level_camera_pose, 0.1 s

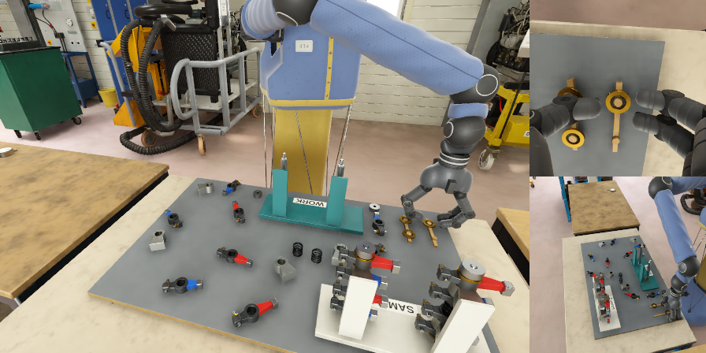R 447 494 587, 0 100 0, 96 0 -28, 36, tips 0 -30 158, 15 29 160, -15 28 160. Base. Camera 525, -1 51 86, 100 1 0
R612623397500600500596500472036t500500500i500500500m500500500 B500500500

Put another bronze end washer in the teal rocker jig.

R612625397500600500596500472036i500499500m500499500
